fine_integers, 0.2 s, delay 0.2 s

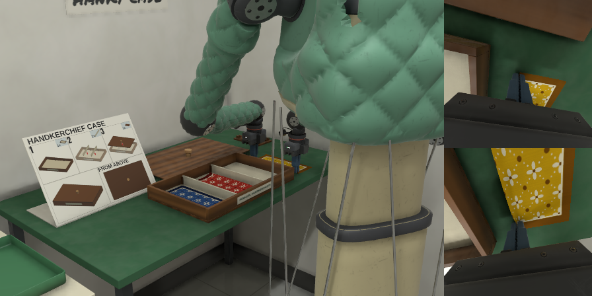R 611 -174 17, 0 0 -100, 48 -88 0, 2. L 796 -71 17, 0 0 -100, 49 -87 0, 2. Base. Camera -1038 704 726, 90 -31 -32, -33 -94 -1
61077,-17401,1708,-30417,-7851,10,166,79622,-7106,1677,30386,7941,-71,168,0,0,0

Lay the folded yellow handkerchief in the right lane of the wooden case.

61164,-17551,2241,-30398,-7908,10,0,79675,-7200,2219,30381,7943,-66,0,1,5,4
